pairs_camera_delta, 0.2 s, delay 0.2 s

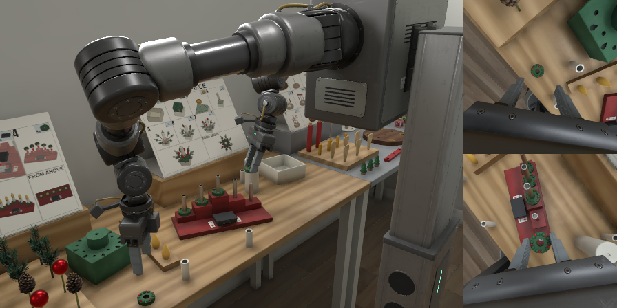R 63 39 1262, -30 92 23, -33 -33 88, 39. L -203 238 899, 2 94 35, 7 -35 93, 62. Base. Camera 1432, -2 -93 -36

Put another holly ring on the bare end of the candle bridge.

R: position x=+1 y=+11 z=+2 rotation rx=-0.1 ry=+0.0 rz=+0.0 grip=-10 | L: position x=+1 y=+67 z=+17 rotation rx=+0.4 ry=-4.2 rz=-1.6 | base forward=+0 left=+0 turn_left=+0.0
